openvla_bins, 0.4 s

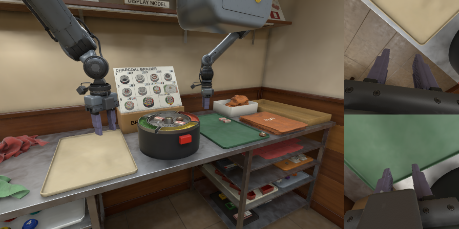R 221 -55 1172, 2 95 30, 7 30 -95, 38. L -232 50 618, 2 95 30, 58 -25 77, 44. Base. Camera 448, -1 -95 -30

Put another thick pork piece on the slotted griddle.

198 134 184 127 88 115 103 128 128 128 128 128 128 118 128 128 128
